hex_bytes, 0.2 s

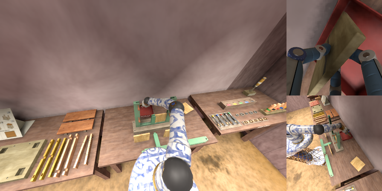R 21 850 753, -8 83 55, 9 56 -82, 5, tips 0 -14 145, 5 7 142, -5 7 142. Base. Head -10 43. Camera 942, 0 68 73, 100 0 0

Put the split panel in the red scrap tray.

801837868800800800D678007A485F8498368667B9837868800800800800800
